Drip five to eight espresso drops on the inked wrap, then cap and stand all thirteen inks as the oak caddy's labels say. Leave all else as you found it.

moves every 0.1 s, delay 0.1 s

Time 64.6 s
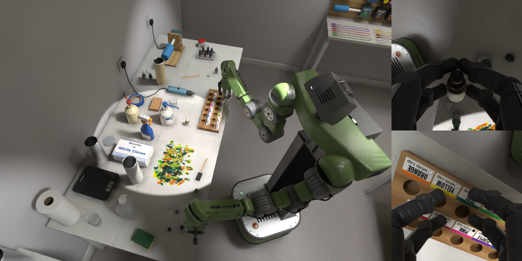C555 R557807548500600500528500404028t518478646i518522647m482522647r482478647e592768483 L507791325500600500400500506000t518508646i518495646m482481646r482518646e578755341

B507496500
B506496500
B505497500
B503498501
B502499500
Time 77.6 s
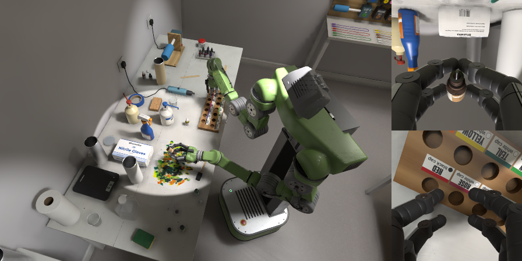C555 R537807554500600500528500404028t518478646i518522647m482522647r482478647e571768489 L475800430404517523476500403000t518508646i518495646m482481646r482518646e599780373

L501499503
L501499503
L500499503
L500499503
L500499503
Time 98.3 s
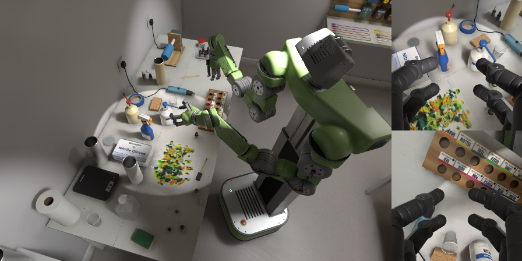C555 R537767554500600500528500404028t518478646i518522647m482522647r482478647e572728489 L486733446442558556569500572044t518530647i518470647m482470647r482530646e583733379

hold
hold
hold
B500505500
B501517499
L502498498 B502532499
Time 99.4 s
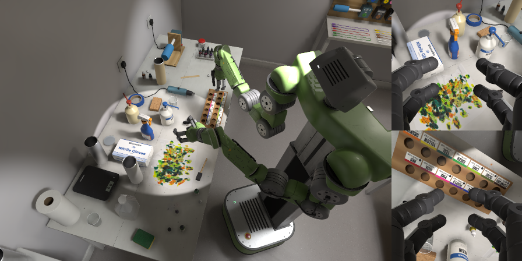C555 R544767526500600500527500404028t518478646i518522647m482522647r482478647e578728465 L493733419442558557570499572044t518530647i518470647m482470647r482530646e588732355

B504557498
B503549498
B502539499
B501526499
B500511500
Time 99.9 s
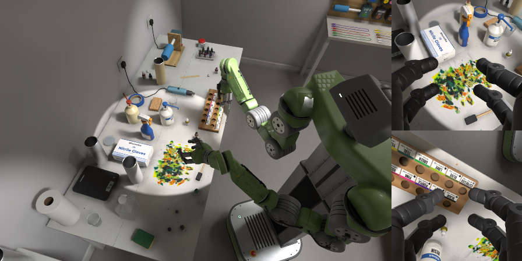C555 R551767501500600500527500404028t518478646i518522647m482522647r482478647e584728438 L498733395442558557570499571044t518530647i518470647m482470647r482530646e594732328

hold
hold
hold
hold
hold
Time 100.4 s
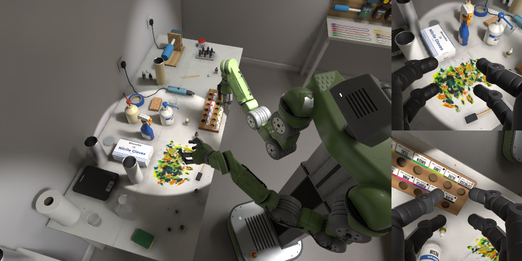C555 R551768502500600499527499404028t518478646i518522647m482522647r482478647e585728436 L498733396442558557570500571044t518530647i518470647m482470647r482530646e595732325

hold
hold
hold
hold
hold
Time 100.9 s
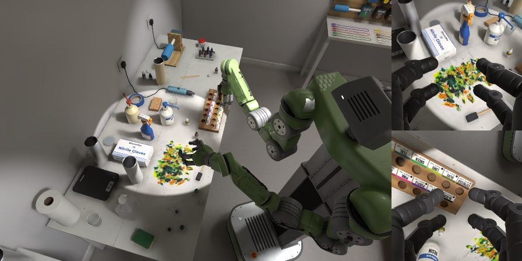C555 R551767501500600500527500404028t518478646i518522647m482522647r482478647e585728435 L499733394442558557570500571044t518530647i518470647m482470647r482530646e595732325

R495501495500498500500 L501492498
R487503490500495500500 L502483497
R474506484500490500500 L502475498
R463510479500486500500 L501473499
R456513474500484501500 L501476500
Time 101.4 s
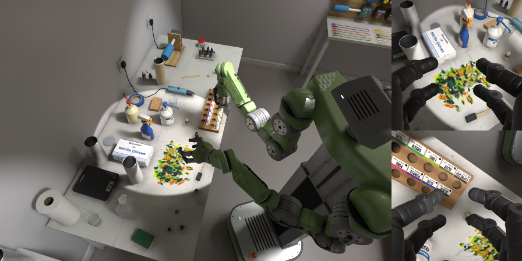C555 R543770496500600500536500407028t518478646i518522647m482522647r482478647e583729434 L499726394442558557570500571044t518530647i518470647m482470647r482530646e593730326

R454514471500483501500 L501485500
R456514468500483501500
R457514465500482501500
R459514462500482501500
R461513460500482501500 L502498499
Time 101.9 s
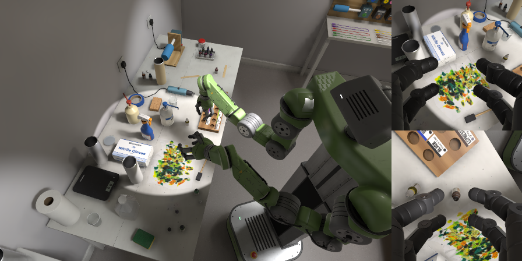C555 R519778480501600500564499423028t518478646i518522647m482522647r482478647e574734430 L499720394442558557570500571044t518530647i518470647m482470647r482530646e592726327

R463513458500483501500
R465514457500483501500
R467514455500482501500
R470513453500482501500
R472513452500482501500
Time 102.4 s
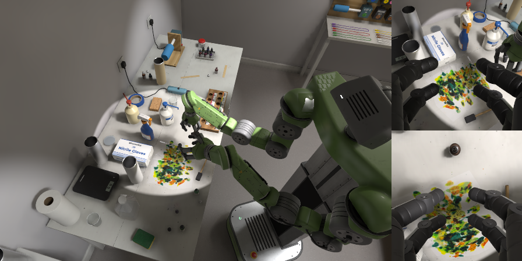C555 R499786458500600500585500447028t518478646i518522647m482522647r482478647e566738422 L499720394442558557570500571044t518530647i518470647m482470647r482530646e592726327

R474513450500482501500
R477513449500482500500
R480513448499483500500
R482513447499483501500
R485513446499482501500
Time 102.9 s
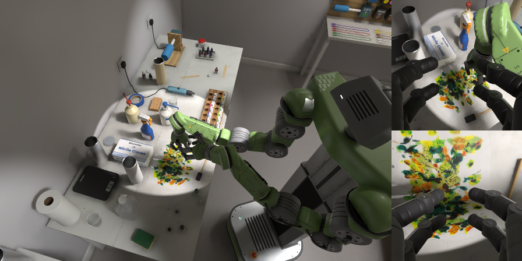C555 R486793432501600500597499477028t518478646i518522647m482522647r482478647e561741413 L499720394442558557570500571044t518530647i518470647m482470647r482530646e592726327

R488513446500482501500
R490512445500483501500
R493513445500483501500
R495513444499482501500
R498513444499482500500
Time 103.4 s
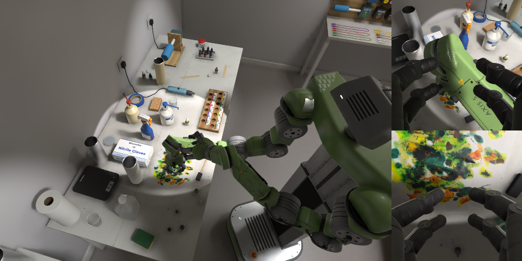C555 R480801403500600501600500509028t518478646i518522647m482522647r482478647e557743403 L499720394442558557570500571044t518530647i518470647m482470647r482530646e592726327

R501512444499482500500e497500480
R504512445500483501500e499500480
R506513444500483501500
R509513445499482500500
R510511446499482500500
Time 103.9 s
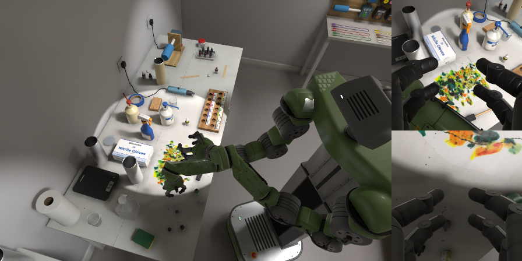C555 R481808373500600501591500540028t518478646i518522647m482522647r482478647e556744392 L499720394442558557570500571044t518530647i518470647m482470647r482530646e592726327

R512511451499484500500
R511509458499487501500
R508506472499491501500
R505503484500495501500
R502501494500498500500
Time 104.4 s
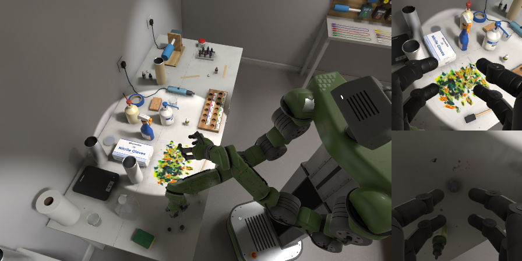C555 R485813353500600500579500561028t518478646i518522647m482522647r482478647e557745383 L499720394442558557570500571044t518530647i518470647m482470647r482530646e592726327

hold
hold
R501499500
hold
R502503499
R502509499
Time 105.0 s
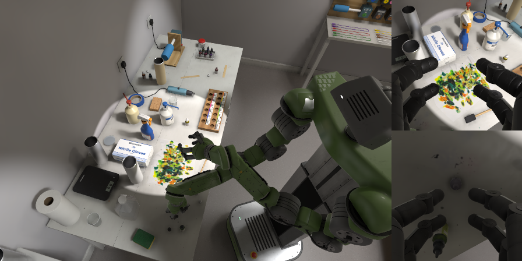C555 R485813352500600500579500562028t518478646i518522647m482522647r482478647e556745382 L499720394442558557570500571044t518530647i518470647m482470647r482530646e592726327

R502516498
R501520498499500501500
R501520499
R501517500
R501512499500500500500
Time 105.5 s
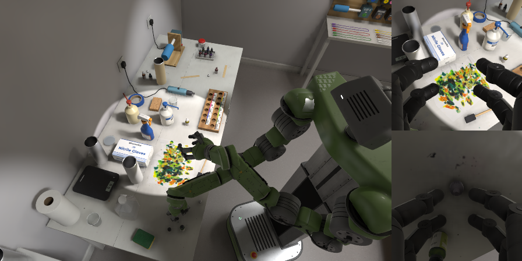C555 R486822351500600500579500562028t518478646i518522647m482522647r482478647e556747382 L499720394442558557570500571044t518530647i518470647m482470647r482530646e592726327

R501508500
R501504500
hold
hold
hold
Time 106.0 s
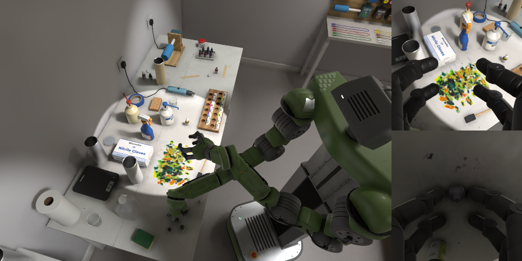C555 R486825351500600500579500562028t518478646i518522646m482522647r482478647e555748381 L499720394442558557570500571044t518530647i518470647m482470647r482530646e592726327

hold
R502500501t500502500i500498500m500497500r500503500
Rt500504500i500495500m500495500r500505500
Rt500504500
Rt500504500i500496500m500495500r500505500
Rt500504500i500496500m500495500r500505500
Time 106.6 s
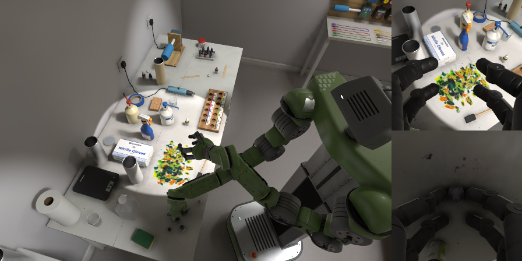C555 R486825351500600500579500562020t518482646i518518646m482518646r482482647e555748381 L499720394442558557570500571044t518530647i518470647m482470647r482530646e592726327

Rt500504500i500496500m500495500
Rt500502500i500498500m500499500r500501500
Rt500510495i500484493m500485493r500515493
Rt500520490i500470484m500472484r500529484
Rt500523488i500467481m500470482r500531482
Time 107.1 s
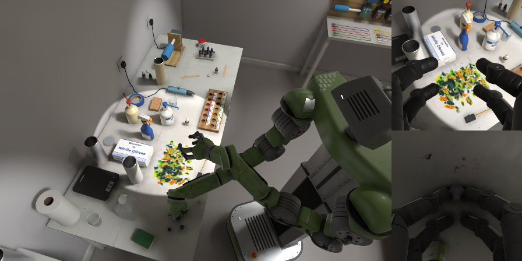C555 R486826351500600500579500562012t518486646i518515646m482507643r482493644e556748382 L499720394442558557570500571044t518530647i518470647m482470647r482530646e592726327

Rt500521489i500469483m500478487r500522487
Ri500470484
Rt500520490i500471485m500479488r500521488
Ri500472486m500480489r500520489
hold
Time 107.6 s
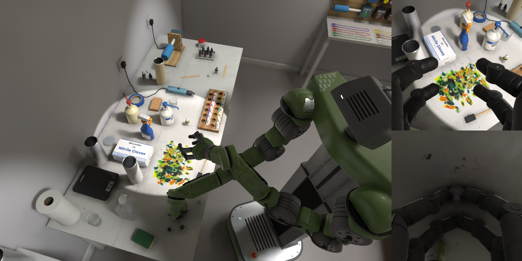C555 R486826351500600499579500562011t518487645i518514645m482505642r482495642e556748382 L499720394442558557570500571044t518530647i518470647m482470647r482530646e592726327

hold
R501496501t500519491i500473486r500519489
R500492504500501500500t500518492m500481490r500518490
R500488513500505500500i500473487
R500486525500508500500i500474487m500482490
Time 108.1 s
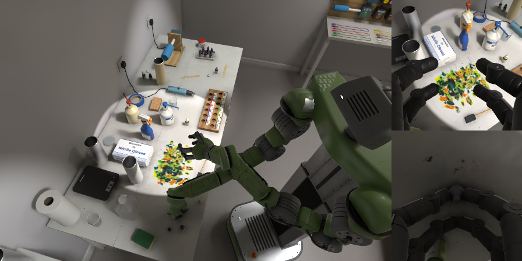C555 R485824352500600499580500561011t519487645i518514645m482506643r482495643e556748382 L499720394442558557570500571044t518530647i518470647m482470647r482530646e592726327

R499486538500512500500
R499487548500515500500t500517492i500475488m500483491r500516491
R501488553501516500500i500476489m500484492r500516492
R503489554501516500500t500516492i500477489r500515492
R506490554501517500500t500516493m500485492
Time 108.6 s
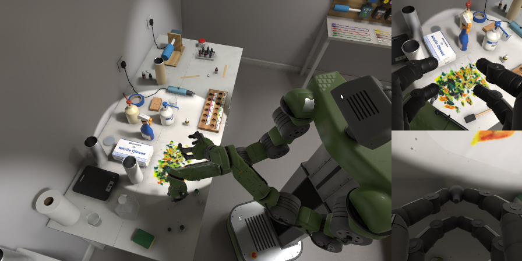C555 R485817375499600499592501540011t519487646i518514645m482506643r482495643e560750391 L499720395442558557570500571044t518530647i518470647m482470647r482530646e592726327

R509490553500517499500
R511489553500517499500
R513489553501517500500t500515493i500478490m500486493r500514493
R514489553501517500500
R513489552501517499500
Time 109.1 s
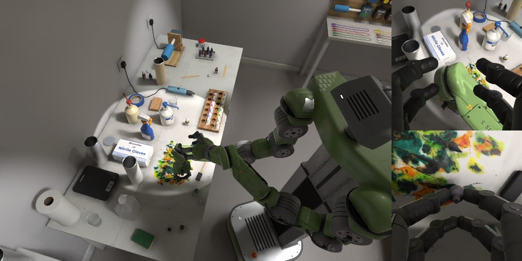C555 R490812404499600499600501509011t519487646i518514645m482506643r482495643e567751402 L499720394442558557570500571044t518530647i518470647m482470647r482530646e592726327

R510489553501517499500i500479490r500513493
R508489554501517500500
R508489555501517500500
R508488555501517500500
R511488554500517500500
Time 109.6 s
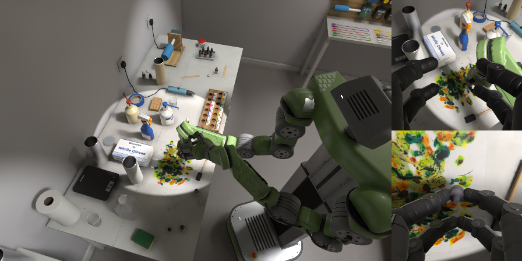C555 R495806432499600499598501478011t519487646i518514645m482506643r482495643e569750410 L499720394442558557570500571044t518530647i518470647m482470647r482530646e592726327

R514488554500517500500
R517488553501516500500
R519488551501516500500
R519489545501515499500
R517490538501513499500
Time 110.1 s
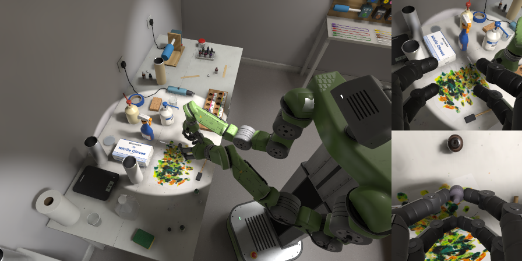C555 R502801461499600499587501450011t519487646i518514645m482506643r482495643e569747420 L499720395442558557570500571044t518530647i518470647m482470647r482530646e592726327

R513493526501509500500
R508496515500505500500
R504498506500502500500
hold
hold
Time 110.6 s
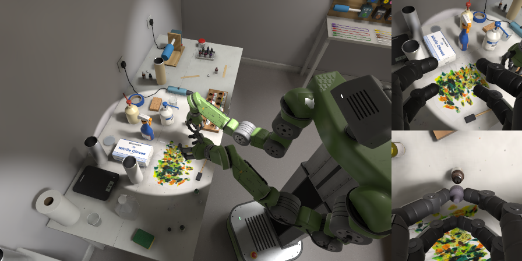C555 R507798471499600499580500440011t519487646i518514645m482506643r482495643e569745426 L499720394442558557570500571044t518530647i518470647m482470647r482530646e592726327

hold
Re501495499
hold
hold
R502501498503500503500i501479491m500487493
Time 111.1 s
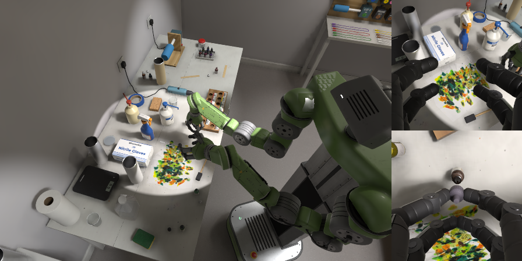C555 R507798471499600500580500440011t519487646i518514645m482506643r482495643e569745426 L499720394442558557570500571044t518530647i518470647m482470647r482530646e592726327

R504506498506500507500
R506513496511501513500
R507518495514500518500
R507520495515500520500
R505520496514500518500
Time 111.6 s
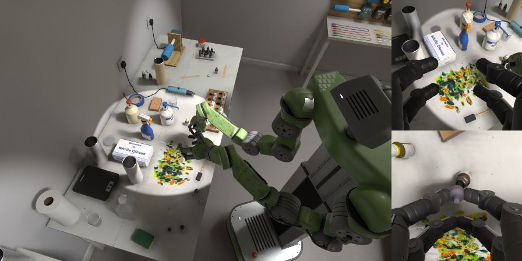C555 R508805470479597516577526442011t519487646i518514646m482506643r482495643e581754417 L499720394442558557570500571044t518530647i518470647m482470647r482530646e592726327

R504519497510500512500
R502515498505500507500
R500509499502500503500
R501505500
hold
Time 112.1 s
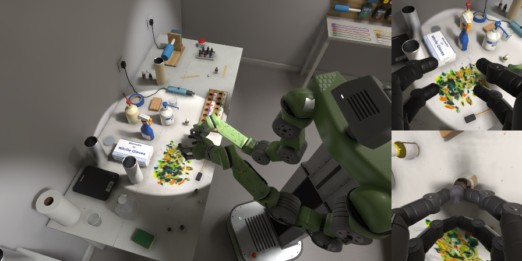C555 R508812469465589528572545446011t519487646i518514646m482506643r482495643e594762408 L498720395442558557570500571044t518530647i518470647m482470647r482530646e592726327

R502500499
hold
hold
R501498499
R501496500
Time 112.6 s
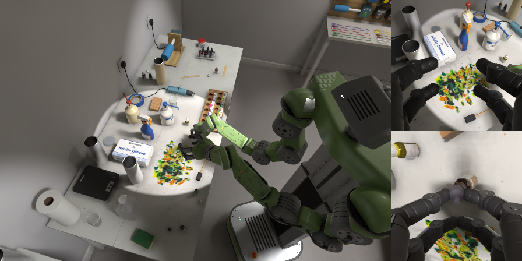C555 R509812469465589528572545447011t519487646i518514646m482506643r482495643e594762408 L499720394442558557570500571044t518530647i518470647m482470647r482530646e592726327

R500496501499500499500
R499496501498500497500
R498498501495500493500
R497499502492500490500t500514494i501480491m500487494
R496498503491500489500
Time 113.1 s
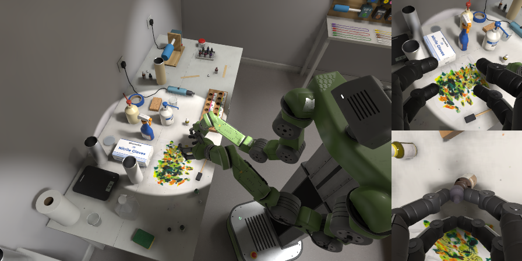C555 R508811470471593523575537444011t519487646i518514646m482506643r482495643e590760410 L499720394442558557570500571044t518530647i518470647m482470647r482530646e592726327

R497498503492500489500
R498498502492500489500
R499498501492500490500i501480491r500512494
R499498501494500491500i501480491m500488494
R500499500495500493500i501480491
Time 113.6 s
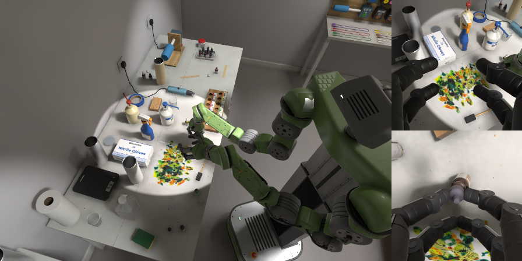C555 R507811471490599508579513441011t519487646i518514646m482506643r482495643e577754420 L499720394442558557570500571044t518530647i518470647m482470647r482530646e592726327

R500500500496500494500t499513494i501481491
R500501500496500495500i501481491
R500502500497500496500i501481492
R501502500t500514494i501480492
R502502499i501480491
